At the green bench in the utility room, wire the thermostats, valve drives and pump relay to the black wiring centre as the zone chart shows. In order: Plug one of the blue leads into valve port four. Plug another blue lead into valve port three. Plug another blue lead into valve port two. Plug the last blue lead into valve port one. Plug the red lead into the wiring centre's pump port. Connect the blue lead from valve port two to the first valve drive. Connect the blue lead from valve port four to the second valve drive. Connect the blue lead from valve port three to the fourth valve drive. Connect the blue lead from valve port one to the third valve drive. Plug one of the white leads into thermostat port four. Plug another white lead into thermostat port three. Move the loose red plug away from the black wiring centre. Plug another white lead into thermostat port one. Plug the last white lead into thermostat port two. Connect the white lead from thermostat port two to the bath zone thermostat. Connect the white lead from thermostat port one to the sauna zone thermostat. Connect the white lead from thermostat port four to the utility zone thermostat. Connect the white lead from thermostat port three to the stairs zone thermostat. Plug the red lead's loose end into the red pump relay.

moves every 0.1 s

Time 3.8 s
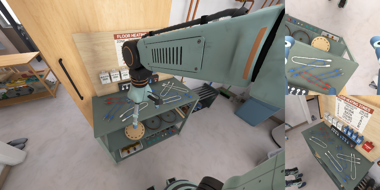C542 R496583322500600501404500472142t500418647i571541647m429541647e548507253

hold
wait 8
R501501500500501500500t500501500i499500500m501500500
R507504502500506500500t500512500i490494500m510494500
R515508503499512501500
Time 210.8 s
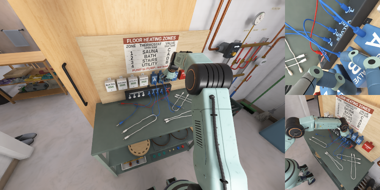C542 R549611423490593536475462589036t500529602i522512646m478512646e550537315

R508490471
R506493478
R503497490
R501499497
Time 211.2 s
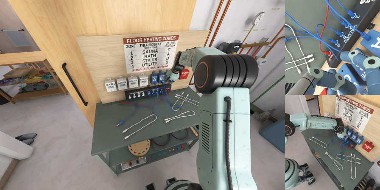C542 R552608414490593536475462589036t500529602i522512646m478512646e550530307

hold
hold
hold
B499497500
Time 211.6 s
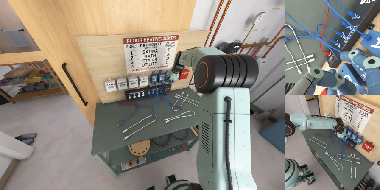C542 R552608414490593536475463589036t500529602i522512646m478512646e550530307

B499491500
B500484500
B500478500
B500474500
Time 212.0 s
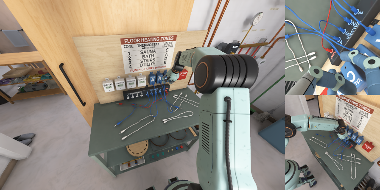C542 R552608414490593536475463589036t500529602i522512646m478512646e550530307

B500470499
B500467499
B500466500
B500465500
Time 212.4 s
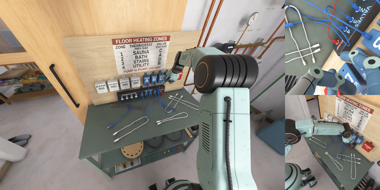C542 R552608414490593536475463589036t500529602i522512646m478512646e550530307

B499466500
B499468500
B500473500
B500477499
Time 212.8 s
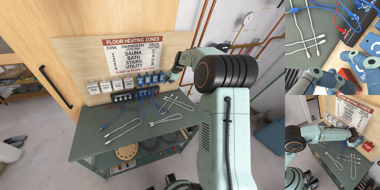C542 R552608414490593536475463589036t500529602i522512646m478512646e550530307

B500482499
B500488500
B500494500
hold
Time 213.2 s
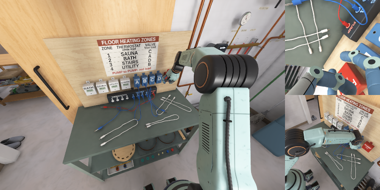C542 R552608414490593536475463589036t500529602i522512646m478512646e550530307

hold
hold
hold
R499504497500508500500t500496505i499500497m501500497
